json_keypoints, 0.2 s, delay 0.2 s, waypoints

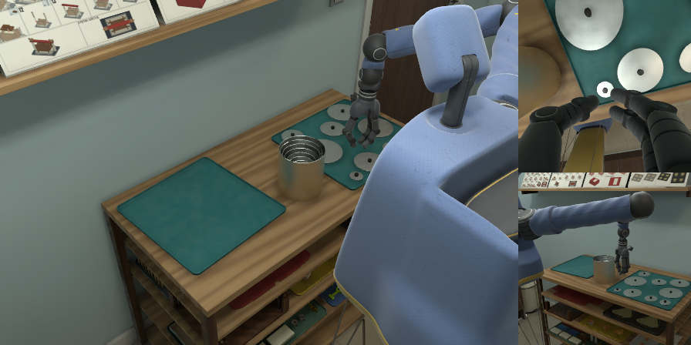R 605 -379 989, -2 9 -100, -28 -96 -8, 16, tips 0 -20 177, 15 18 178, -15 18 178. Base. Camera -423 816 2081, 63 -46 -63, -59 -80 -1
{"arm": {"points": [607.8, -389.7, 1108.4, 609.9, -362.3, 990.2, 599.9, -396.5, 987.5], "thumb": [0.0, -20.1, 176.7], "index": [15.2, 18.1, 177.9], "middle": [-15.2, 18.1, 177.6]}, "base": [0.0, 0.0, 0.000]}

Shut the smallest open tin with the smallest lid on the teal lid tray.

{"arm": {"points": [586.7, -367.6, 1037.2, 584.1, -346.1, 917.8, 573.7, -381.5, 917.3], "thumb": [0.0, -20.2, 176.2], "index": [15.2, 18.7, 177.8], "middle": [-15.2, 18.4, 177.8]}, "base": [0.4, -0.3, -0.001]}
